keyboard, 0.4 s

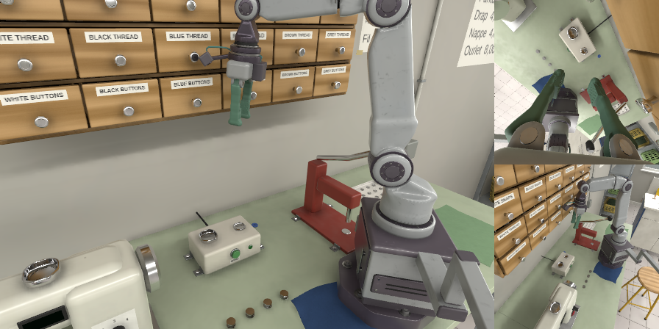R -15 182 667, -9 99 7, 33 -4 94, 41. Camera 610, 0 42 91, 100 -1 0

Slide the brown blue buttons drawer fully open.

> a23 r9 s7 i7 e11 j9 x1
